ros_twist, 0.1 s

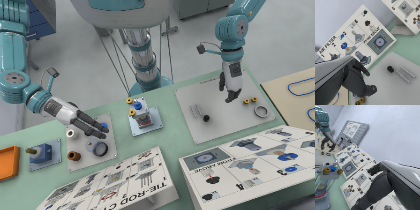R 524 -1 203, 4 47 -88, 44 78 44, 96, tips 15 -12 123, 21 106 124, 4 106 125. L 332 399 108, 1 0 -100, -92 -39 -1, 20, tips 15 -23 125, 15 -71 126, 7 -43 74. Base. Camera 658 256 669, -42 -15 -90, -14 99 -10

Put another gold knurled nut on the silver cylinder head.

right_twist: {linear: {x: 0.000, y: 0.000, z: 0.000}, angular: {x: 0.00, y: 0.00, z: 0.00}}
right_gripper: {position: 0.096}
right_thumb: {thumb_x: 0.000, thumb_y: 0.000, thumb_z: 0.000}
right_index: {index_x: 0.000, index_y: 0.000, index_z: 0.000}
right_middle: {middle_x: 0.000, middle_y: 0.000, middle_z: 0.000}
left_twist: {linear: {x: -0.050, y: 0.212, z: -0.088}, angular: {x: 0.03, y: -0.04, z: 0.85}}
left_gripper: {position: 0.020}
left_thumb: {thumb_x: 0.000, thumb_y: 0.000, thumb_z: 0.000}
left_index: {index_x: 0.000, index_y: 0.000, index_z: 0.000}
left_middle: {middle_x: 0.000, middle_y: 0.000, middle_z: 0.000}
cmd_vel: {linear: {x: 0.000, y: 0.000}, angular: {z: 0.00}}
